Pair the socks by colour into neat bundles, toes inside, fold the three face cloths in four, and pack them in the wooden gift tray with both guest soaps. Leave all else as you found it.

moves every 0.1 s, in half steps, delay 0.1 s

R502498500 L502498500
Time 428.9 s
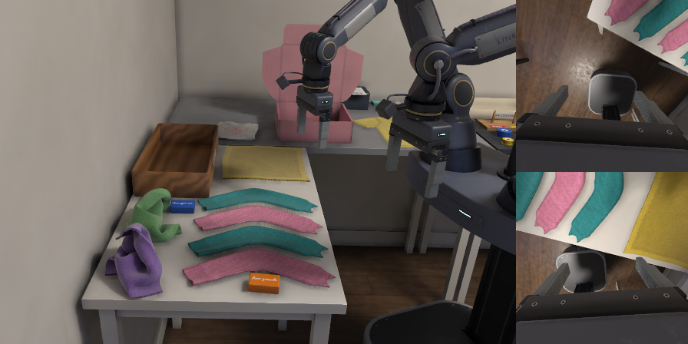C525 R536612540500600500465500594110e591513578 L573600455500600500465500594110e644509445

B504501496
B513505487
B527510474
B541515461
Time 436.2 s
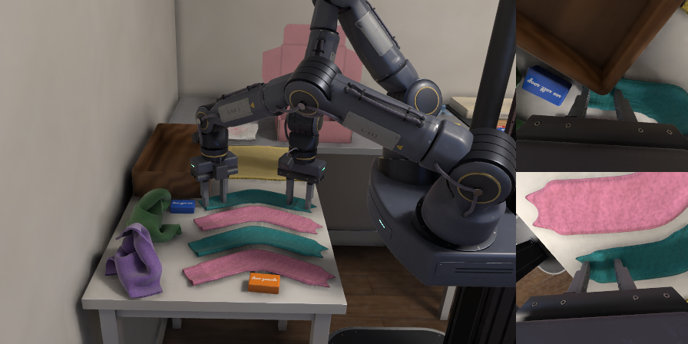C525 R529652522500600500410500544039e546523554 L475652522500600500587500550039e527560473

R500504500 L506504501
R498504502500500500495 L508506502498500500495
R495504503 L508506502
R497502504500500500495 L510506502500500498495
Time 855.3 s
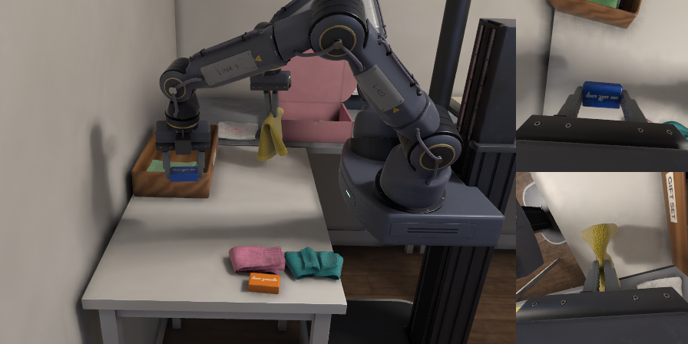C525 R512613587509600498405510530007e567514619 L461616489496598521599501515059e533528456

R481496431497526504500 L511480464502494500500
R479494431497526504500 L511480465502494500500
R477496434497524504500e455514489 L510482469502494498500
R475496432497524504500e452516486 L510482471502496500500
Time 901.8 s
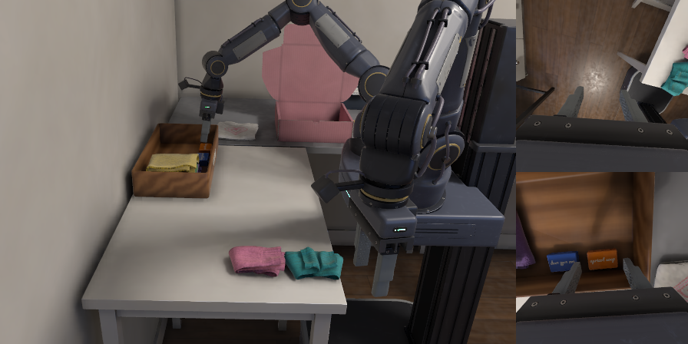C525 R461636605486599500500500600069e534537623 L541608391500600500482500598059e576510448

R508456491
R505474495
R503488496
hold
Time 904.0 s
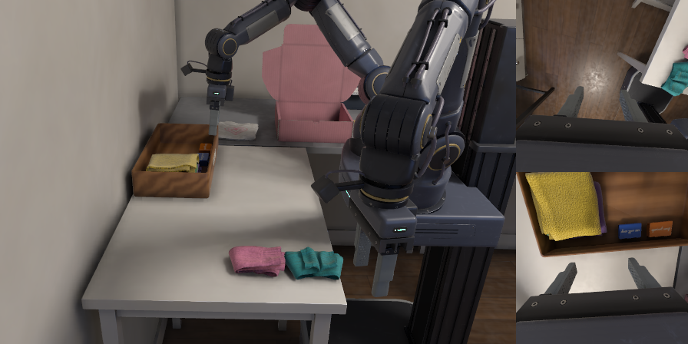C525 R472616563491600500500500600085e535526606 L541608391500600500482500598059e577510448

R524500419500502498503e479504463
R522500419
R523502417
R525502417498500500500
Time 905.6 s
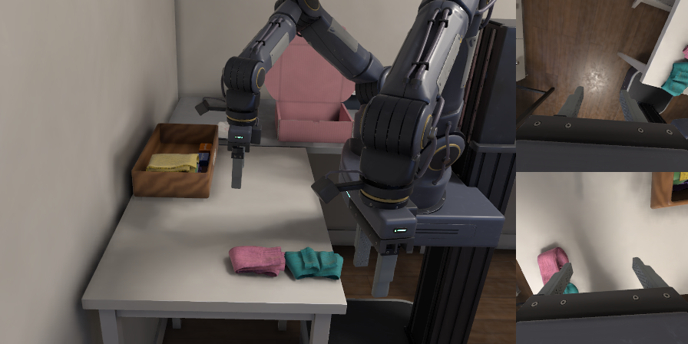C525 R491619494496600500504500600099e524535561 L541608391500600500482500598059e577510448

R526520422499502496504
R526524424
R525528426500500498500
R525534427500500498500
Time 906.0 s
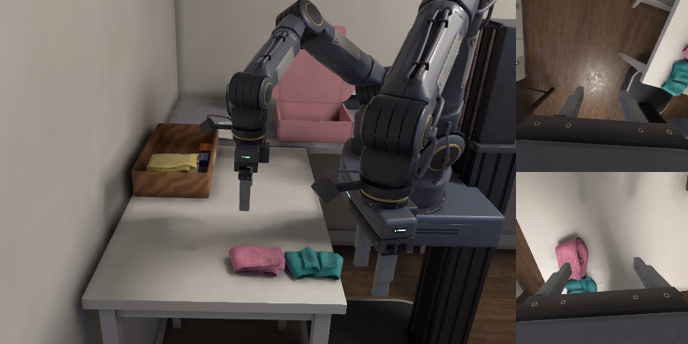C525 R496624477499600500505500600103e525542546 L541608391500600500482500598059e577510448

R522540431
R520554441
R515564454498500500500e505558456
R512570472e498554471
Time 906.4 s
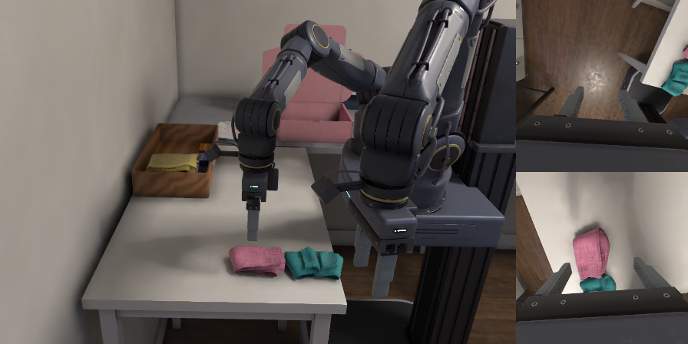C525 R500633462500600501505499600103e528553532 L541608391500600500482499598059e577510448

R507568485
R503556496
R502546500
R502530502
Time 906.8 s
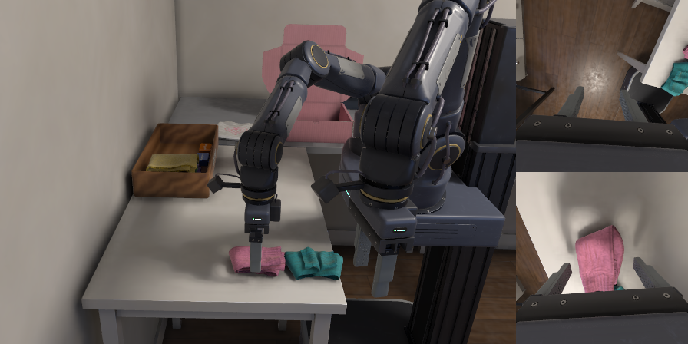C525 R502647458501600500505500600103e527562527 L541608391500600500482500598059e577509448

R502520502
hold
hold
hold
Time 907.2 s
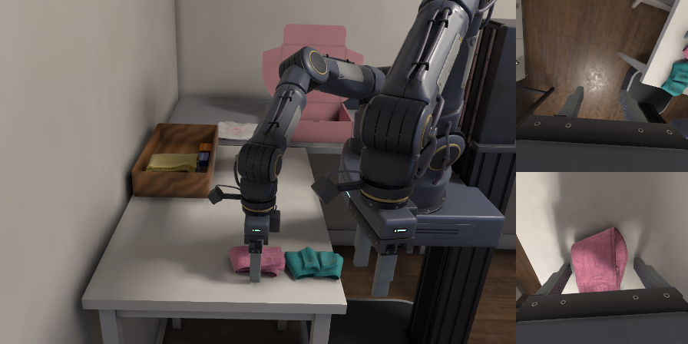C525 R502652458501600500505500600103e527565527 L541608391500600500482499598059e577509448

R502498502
hold
R501498504
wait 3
R502498498500500500497
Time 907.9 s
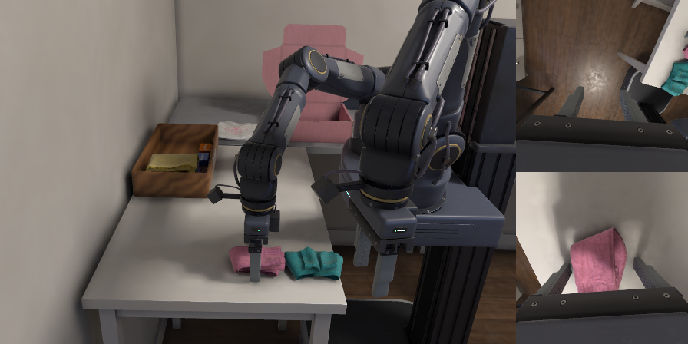C525 R502652458501600500505500600103e527565527 L541608391500600500482499598059e577509448

R502498498500500500496
R503500496
R501500496
R501500496500500500497
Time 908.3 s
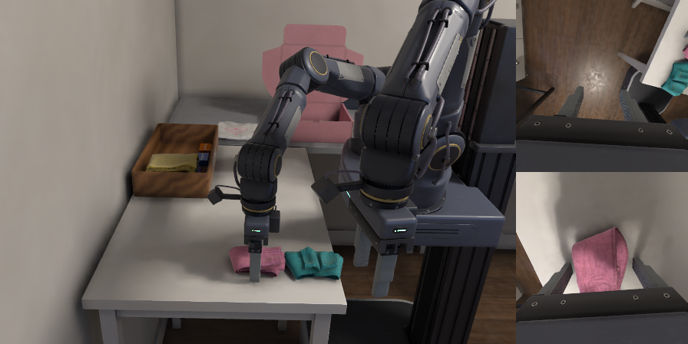C525 R502652458501600500505500600099e527565527 L541608391500600500482499598059e577509448

hold
R502498500500500502497
hold
R502498502500500500497
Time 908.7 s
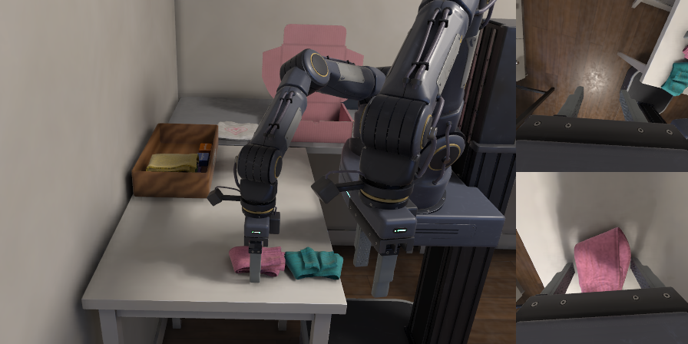C525 R502652457500600500505500600093e528566526 L541608391500600500482499598059e577509448

hold
R502498502500500500497
R502498500
R502498500500500500497
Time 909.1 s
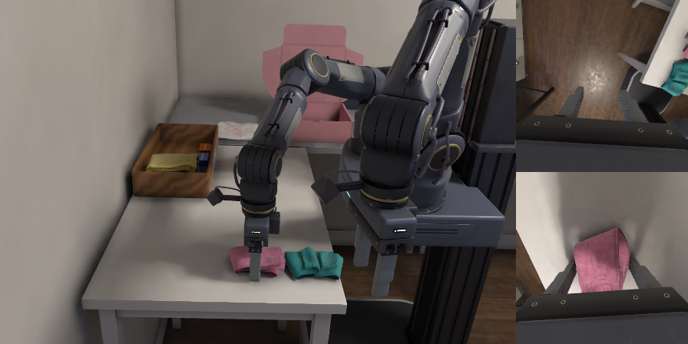C525 R502652457500600500505500600087e528566526 L541608391500600500482499598059e577509448

hold
R502498502498500500497
hold
R502498502500500500497
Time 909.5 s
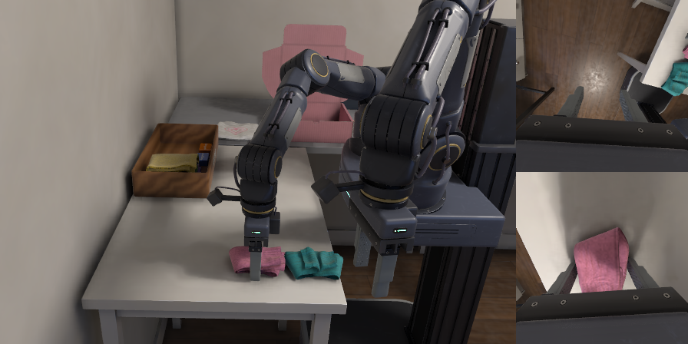C525 R502652457501600500505500600082e528566526 L541608391500600500482499598059e577509448

hold
R502498502500500500497
R502498502
R502498502500500502497
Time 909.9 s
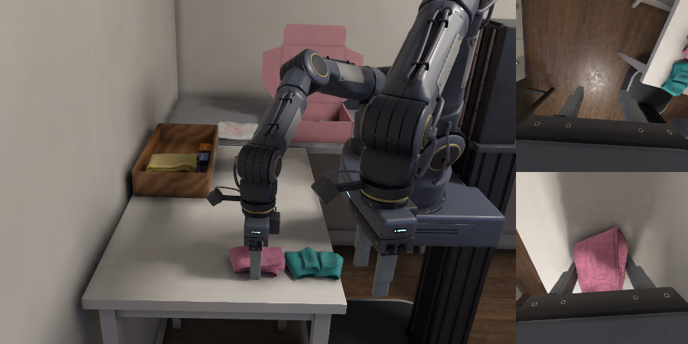C525 R502652457501600500505500600076e528566526 L541608391500600500482499598059e577509448

hold
R502498502500500500500
hold
hold
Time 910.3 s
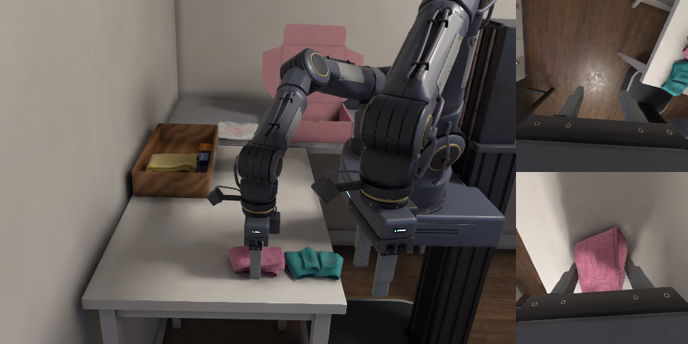C525 R502652457500600500505500600073e528566526 L541608391500600500482499598059e577509448

hold
hold
hold
hold
hold
hold
hold
hold
hold
R502498500
hold
hold
hold
hold
hold
hold
hold
R502498502
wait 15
R502498502500500500497
R502498502500500500496
R502498502500500500508
hold
hold
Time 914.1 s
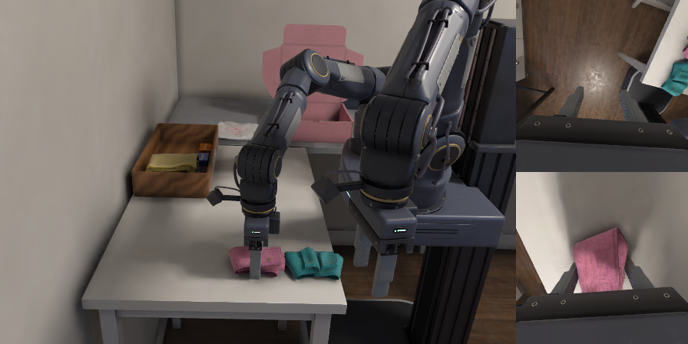C525 R502652457501600500505500600069e528566526 L541608391500600500482499598059e577509448

R502498500500500500497
hold
hold
R502498502
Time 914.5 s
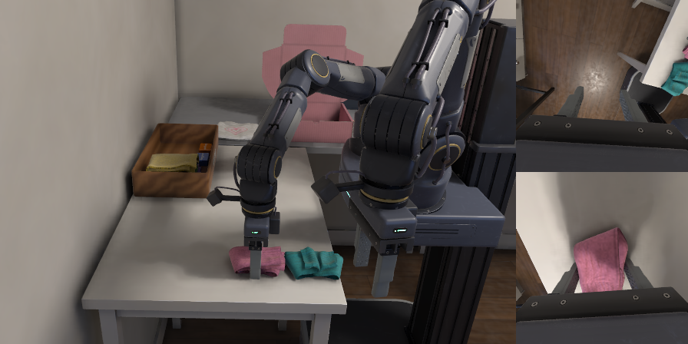C525 R502652457501600500505500600071e528566525 L541608391500600500482499598059e577509448

R502498502500500502497
hold
hold
hold
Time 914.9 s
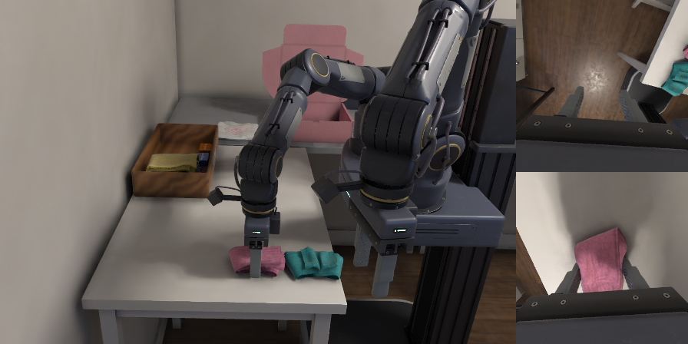C525 R502652457500600500505500600064e528566526 L541608391500600500482499598059e577509448

R502498502498500500497
R502498502498500500508
R502498502500500500497
hold
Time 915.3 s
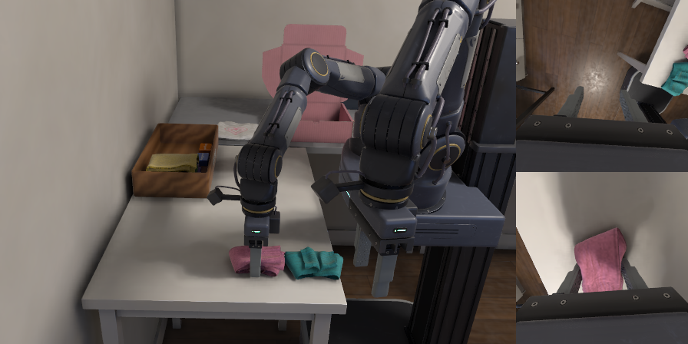C525 R502652457500600500505500600061e528566526 L541608391500600500482499598059e577509448

hold
hold
hold
R502498502500500500497
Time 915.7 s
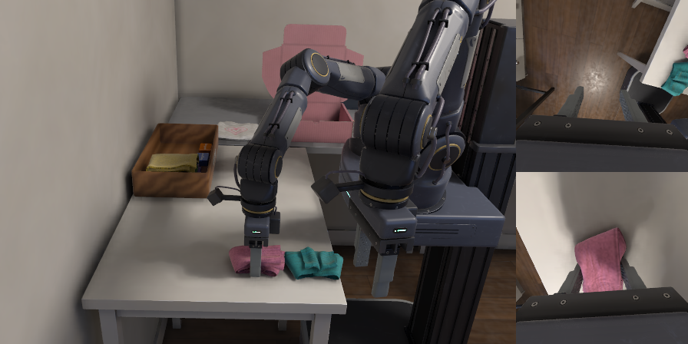C525 R502652457500600500505500600058e528566526 L541608391500600500482499598059e577509448

hold
hold
R502498502500500500497
hold
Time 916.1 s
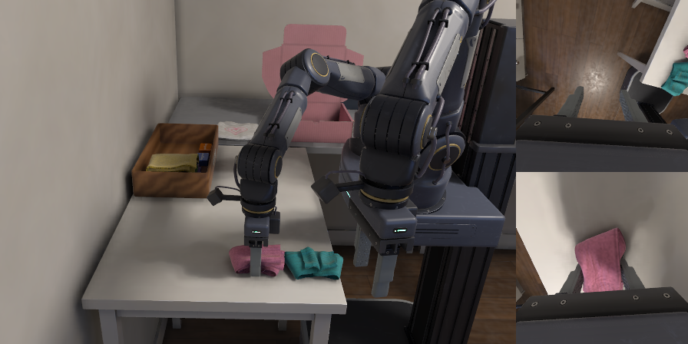C525 R502652457500600500505500600052e528566526 L541608391500600500482499598059e577509448

R502498500500500500497
hold
R502500502500500500497
R502498502
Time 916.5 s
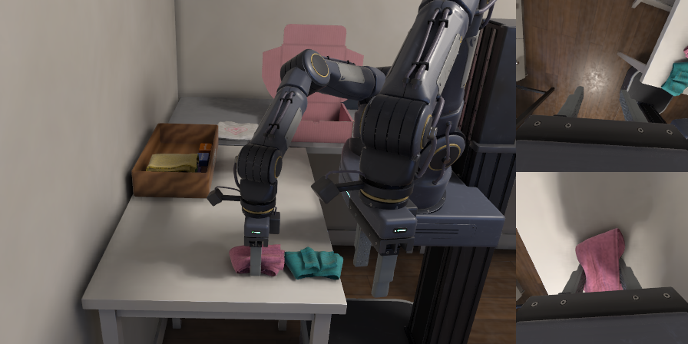C525 R502652457500600500505500600046e528566526 L541608391500600500482499598059e577509448

R502498502498500500497
hold
R502498502500500500497
hold
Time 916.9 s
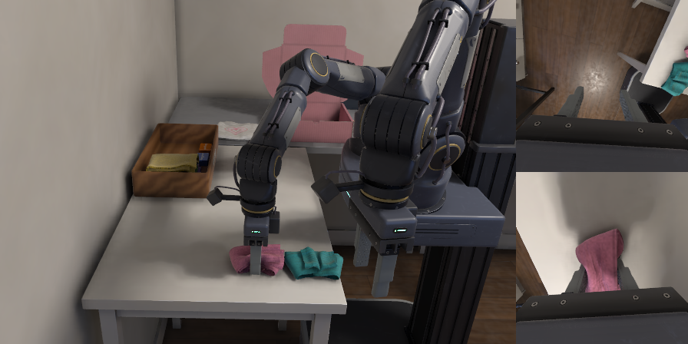C525 R502652457501600500505500600040e528566526 L541608391500600500482499598059e577509448

hold
hold
R502498502500500502497
R502498502500500502508
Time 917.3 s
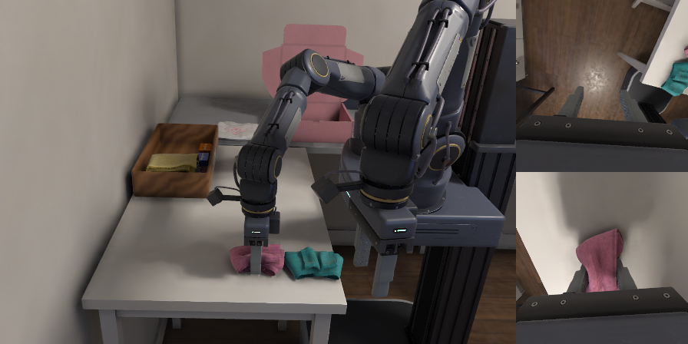C525 R502652457501600500504500600037e528566526 L541608391500600500482499598059e577509448

R502498502500500500497
hold
hold
R502498500500500500508
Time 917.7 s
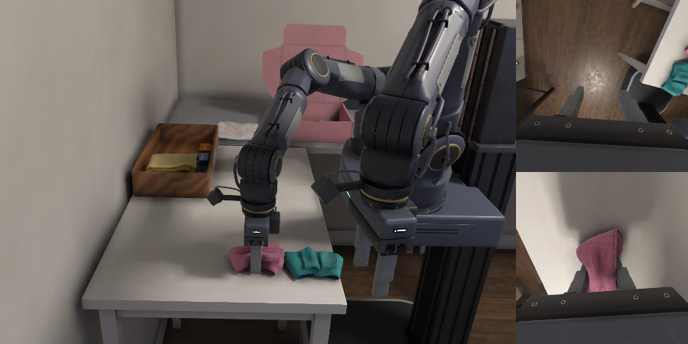C525 R502652457500600500504500600038e528566526 L541608391500600500482499598059e577509448

R502498500500500500508
R502498502500500500497
R502498502
hold
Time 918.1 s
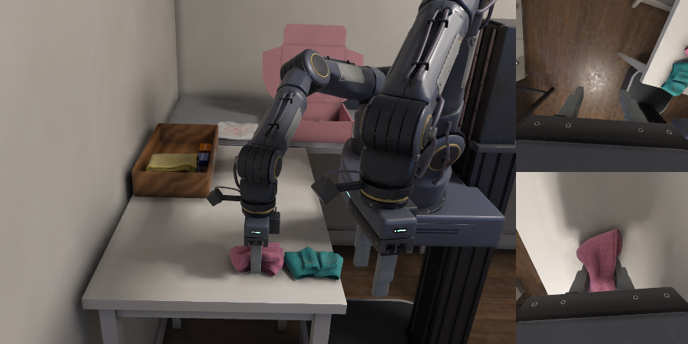C525 R502652457501600500504500600036e528566526 L541608391500600500482499598059e577509448

hold
R502498502498500500497
hold
R502498502500500502497
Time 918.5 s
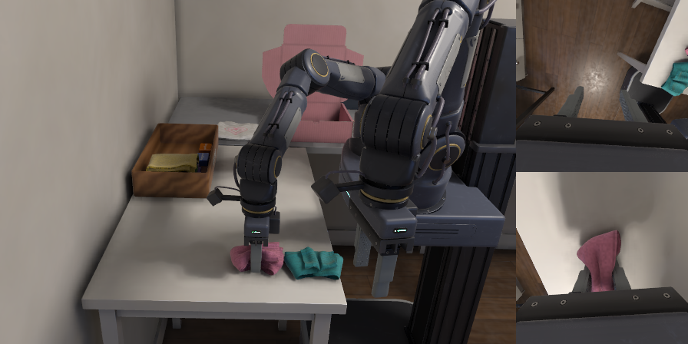C525 R502652457501600500505500600029e528566526 L541608391500600500482499598059e577509448

hold
hold
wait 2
R502496502
R502492502
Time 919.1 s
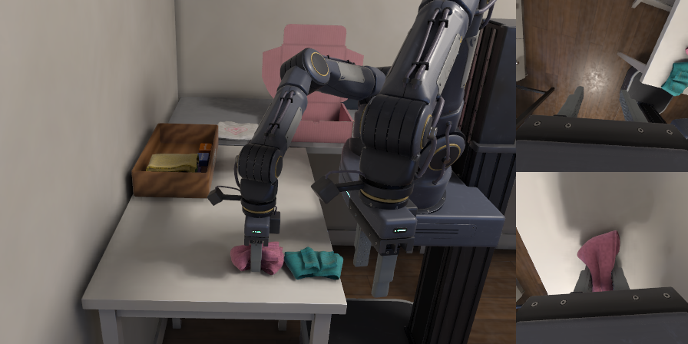C525 R502652457500600500504500600026e528565526 L541608391500600500482499598059e577509448

R500484502
R498476502
R497470504
R497468505
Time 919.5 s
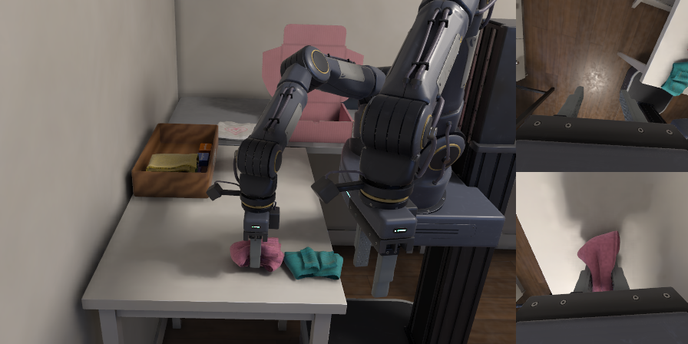C525 R501648457500600500504500600026e528564526 L541608391500600500482499598059e577509448

R496466507
R496468509
R496468511
R496468511
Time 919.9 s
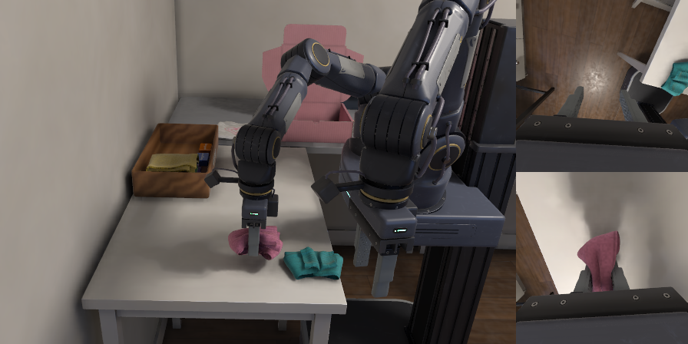C525 R500642458500600500504500600026e528560528 L541608391500600500482499598059e577509448

R496470511
R496474511500500498500
R498482510
R499488506
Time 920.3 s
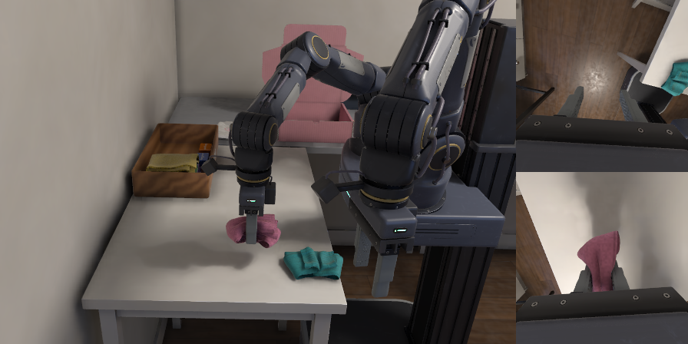C525 R499637460501600500504500600026e528557530 L541608391500600500482499598059e577509448

hold
hold
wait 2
R501496504500500502497
R500492508500500502496
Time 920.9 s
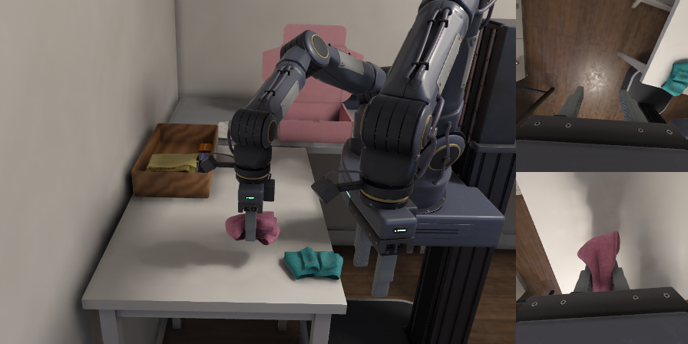C525 R498636461501600500504500600026e527556530 L541608391500600500482499598059e577509448

R497486514500500500508e491498513
R496482518e492492519
R493476525
R492470531500498502500
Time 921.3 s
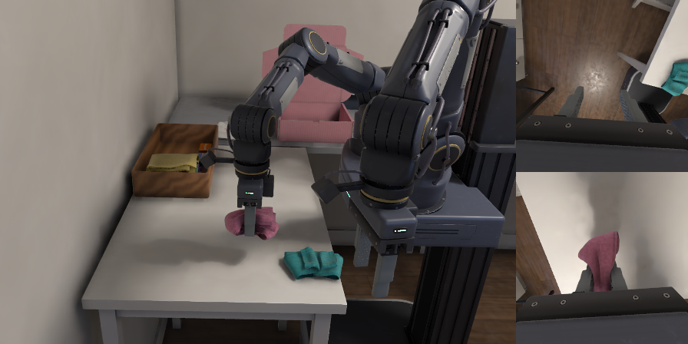C525 R498634463500600500504500600022e526555533 L541608391500600501482499598059e577510448

R488470540500498502497
R484468548
R480470557
R480474561500498500508
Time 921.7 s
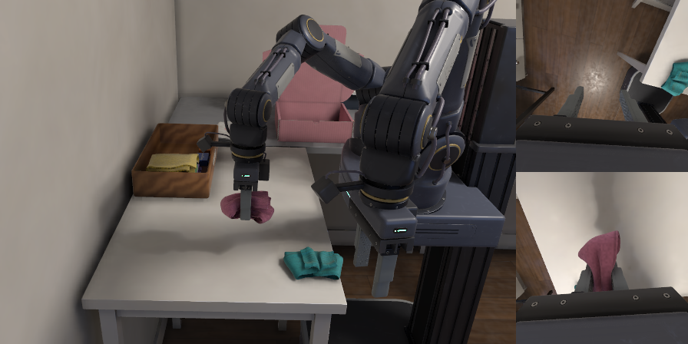C525 R495628470500600500504500600024e525548540 L541608391500600501482499598059e577509448

R479480563
R479482565
R478484567
R476484567e489484555
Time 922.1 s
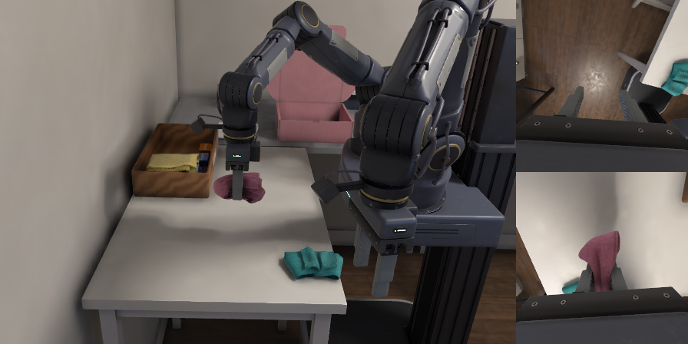C525 R490623483499600500503500600022e523542551 L541608391500600501482499598059e577509448

R476486567500498500500
R476488569
R478490567
R479492565
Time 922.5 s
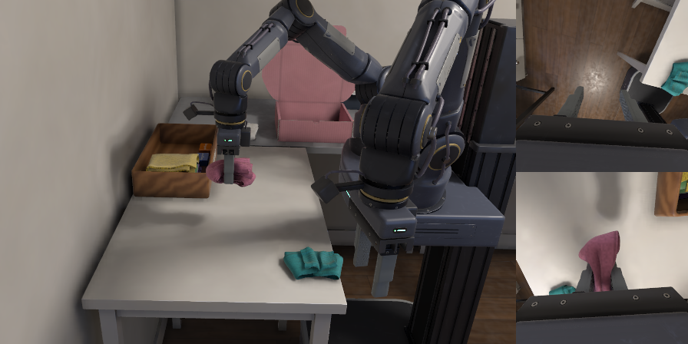C525 R485621497499600500502500600022e521538563 L541608391500600500482499598059e576509448

R476492569
R476494569
R476494569
R479494565500498500500
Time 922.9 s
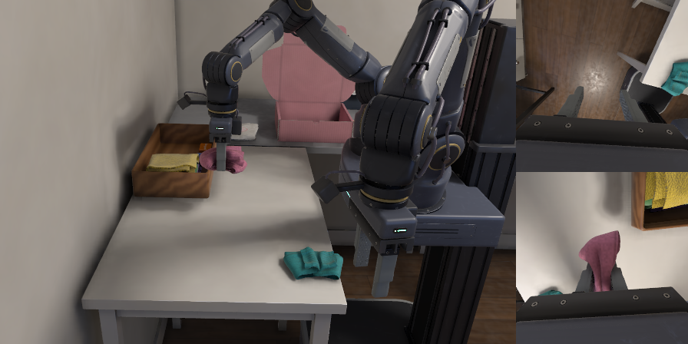C525 R479619510499600500502500600022e521535572 L541608391500600501482499598059e576509448

R476494567e499500547
R478494567
R478496567
R478494567
